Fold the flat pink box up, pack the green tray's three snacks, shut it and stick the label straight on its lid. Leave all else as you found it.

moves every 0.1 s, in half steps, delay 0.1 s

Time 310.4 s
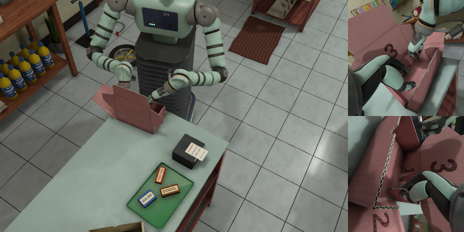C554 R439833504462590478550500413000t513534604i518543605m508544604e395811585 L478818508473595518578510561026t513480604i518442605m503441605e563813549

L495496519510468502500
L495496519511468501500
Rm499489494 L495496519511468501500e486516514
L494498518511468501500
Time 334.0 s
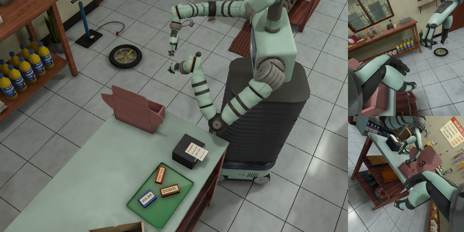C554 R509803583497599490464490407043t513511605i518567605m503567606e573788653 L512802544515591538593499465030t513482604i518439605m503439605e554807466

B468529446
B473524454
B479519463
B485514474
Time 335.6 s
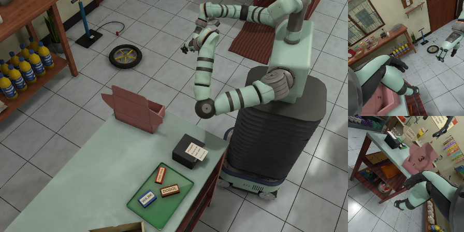C554 R533804589495599491447490416043t513511605i518567605m503567606e606788646 L524764535515596524590496456054t513494604i518428605m503427605e538766454

L473478401496496501500e526496430
L471492397496496501500e533508432
L469496399496498501500e536514437
L471500400496498501500e537516444
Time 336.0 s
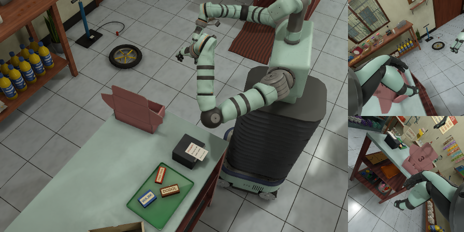C554 R533804589495599491447490416043t513511605i518567605m503567606e605788646 L517760512514597521591496458054t513494604i518428605m503427605e545767438

L472500399496498501500e537516450
L471500397494498499500e534516457
L470500396493496501500e532514464
L471500397e530510468
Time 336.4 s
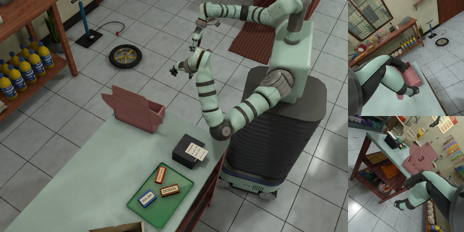C554 R533804589495599491447490416043t513511605i518567605m503567606e605788646 L510760490513597519591495460054t513494604i518428605m503427605e553770427

L471500400496498501500e525510474
L469500399494496502500e519510482
L471500397e516508487
L471500397494496499500e511504491
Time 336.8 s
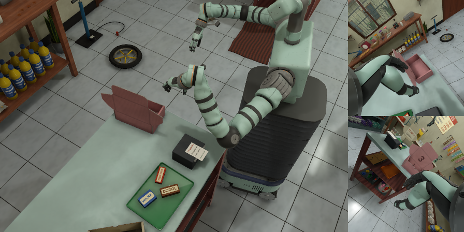C554 R533804589495600491447490416043t513511605i518567605m503567606e605788646 L503760464512598516592495462054t513494604i518428605m503427605e558772422

L471502397493496501500e510494490
L471504397e510488487
L471504397494496502500e502490496
L472518402493496501500e498498501
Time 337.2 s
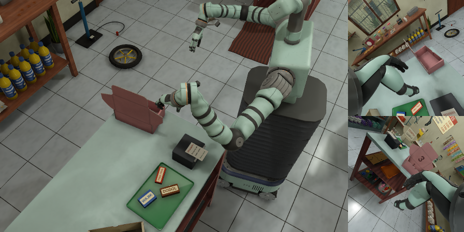C554 R533804589495600491447490416043t513511605i518567605m503567606e605788646 L496760441511598514593495464054t513494604i518428605m503427605e561770420

L474536411491496502500e501510502
L478564428491494502500e499534508
L486586447490494500500e499558518
L491598466490494500500e503574523
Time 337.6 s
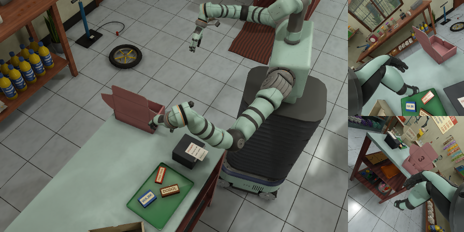C554 R533804589495600491447490416043t513511605i518567605m503567606e605787646 L491770426510599510594494467054t513494604i518428605m503427605e561776421

L495604481490494500500e509578526
L497608487490494500500e513578528
L500604487490496500500e517570530
L500606487491496502500
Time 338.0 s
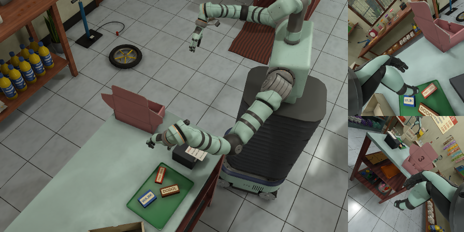C554 R533804589495600491447490416043t513511605i518567605m503567606e605788646 L489794421509599504595492471054t513494604i518428605m503427605e564792426

L499604486491494502500
L500602487492494499500
L498594488493496501500
L501556494
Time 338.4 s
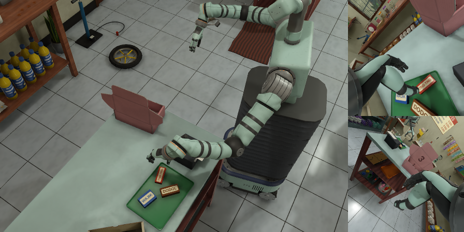C554 R533804589495600491447490416043t513511605i518567605m503567606e605788646 L489817417509600499596491475054t513494604i518428605m503427605e570803431

L503514500
hold
hold
hold
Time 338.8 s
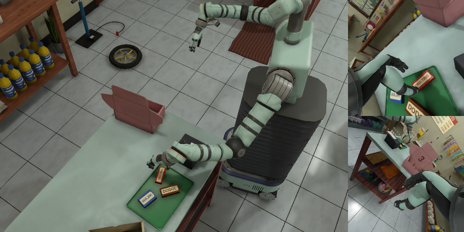C554 R533804589495600491447490416043t513511605i518567605m503567606e605788646 L489822417508600498597491476054t513494604i518428605m503427605e570804431

hold
hold
L501494502
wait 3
L503524503
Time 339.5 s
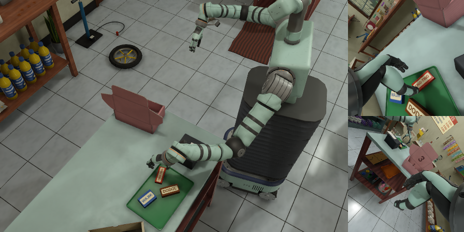C554 R533804589495600491447490416043t513511605i518567605m503567606e605788646 L488822417508600498597491476054t513494604i518428605m503427605e570804431

L503554503e507522518
L504564502e508524519
L503560503e507520515
L503546500
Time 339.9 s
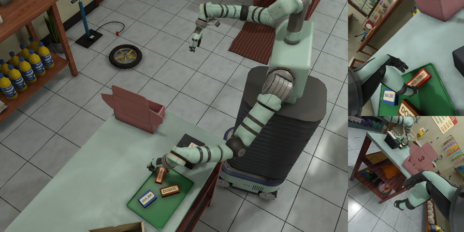C554 R533804589495600491447490416043t513511605i518567605m503567606e605788646 L488834417509600498597491476054t513494604i518428605m503427605e572809435

L503530500t500496500i500502500m500503500
L503514503t500494500i500505500m500505500
L504504502t500494500m500505500
Lt500494500i500505500m500505500
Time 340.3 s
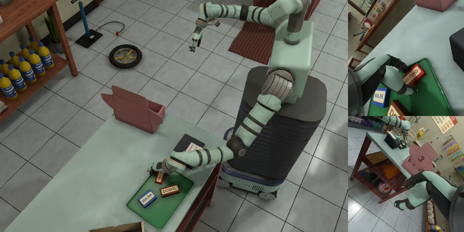C554 R533804589495600491447490416043t513511605i518567605m503567606e605788646 L489841417508600498597491476047t513490604i518431605m503431605e573810435

Li500505500m500505500
L500496500t499496500i500505500m500505500
Lt499496500i500505500m500505500
Lt500496500i500505500m500505500
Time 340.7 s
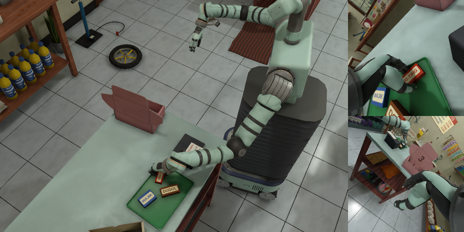C554 R533804589495600491447490416043t513511605i518567605m503567606e605788646 L488841417508600498597491476036t513485604i518437605m503437605e573810435

Li500506500m500505500
Lt500496500i500506500m500505500
Lt500499500i500502500m500501500
Lt500494499i500503499m500501499
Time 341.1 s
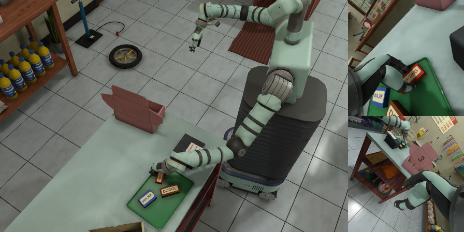C554 R533804589495600491447490416043t513511605i518567605m503567606e605788646 L488841417508600498597491476030t513484605i518441606m503441606e573810435

Lt501488498i500506498m500502499
L504488502t501487498i500507498m500503499
L504452502t501487498i500508498m500505499
L504416505i500509498
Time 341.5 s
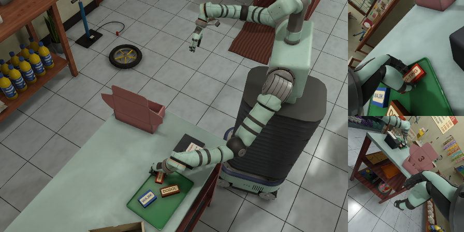C554 R533804589495600491447490416043t513511605i518567605m503567606e605788646 L489839417508600498597491476028t513482604i518441605m503441605e573809435

L515408521500502500500
L528418541t501488497
L540444563500504500500e513516507
L550468581500506500500e524528514
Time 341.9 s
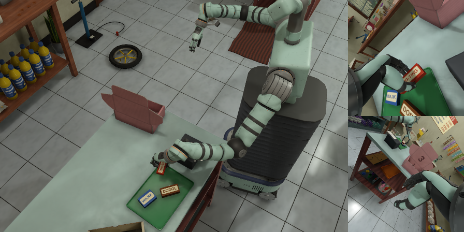C554 R533804589495600491447490416043t513511605i518567605m503567606e605788646 L492821423508600497596492475028t513482604i518442605m503441605e574809433

L555480587502506499500e529528510
L553482588e526522507
L545482590502506499500e516514507
L534486596502508499500e504510512
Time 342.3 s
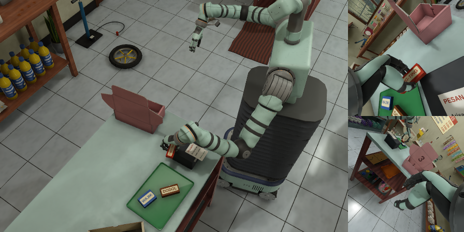C554 R533804589495600491447490416043t513511605i518567605m503567606e605788646 L503817442507600497595492471028t513482604i518442605m503441605e580814435

L514492600502508499500e486506521
L494496600502506499500e470504532
L481496600502506499500e460502543
L473498597502508499500e455498549
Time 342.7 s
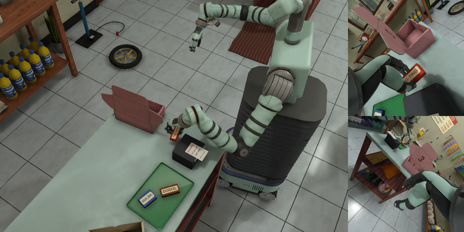C554 R533804589495600491447490416043t513511605i518567605m503567606e605788646 L504816464508600496594491466028t513482604i518442605m503441605e575815442

L457498586502508499500e449492554
L441496576503506500500e443486559
L430496567501506502500e441478558
L424496562501506502500e442470555
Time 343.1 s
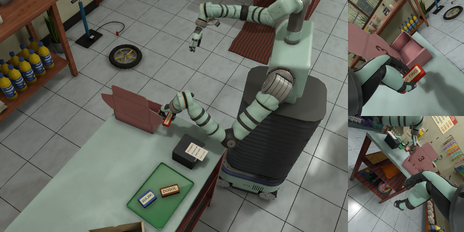C554 R533804589495600491447490416043t513511605i518567605m503567606e605788646 L493816482509600496592491462028t513482604i518442605m503441605e563812454

L420498560501504502500e444464555
L424506556500504503500
L444536543500504503500
L465568526
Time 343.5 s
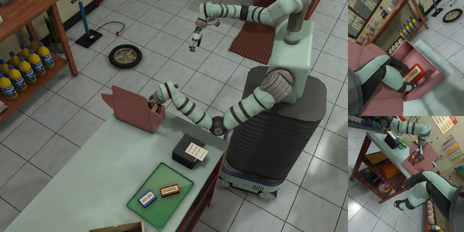C554 R533804589495600491447490416043t513511605i518567605m503567606e605788646 L475820496509599495590490458028t513482604i518442605m503441605e553805464

L485586510
L498592501
L503570497
L503540497t501491499i499506499m500504499
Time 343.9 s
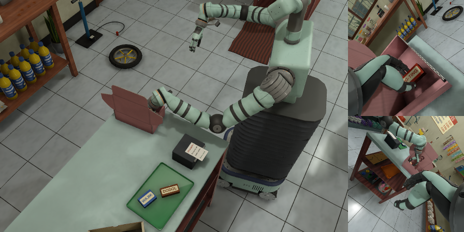C554 R533804589495600491447490416043t513511605i518567605m503567606e606788646 L472837498509600496590490458028t513482604i518442605m503441605e556809465

L502518499t500497500i500502500m500501500
L502504499t500501500i500499500m500499500
Lt500501500m500498500
Lt500501500i500498500m500498500
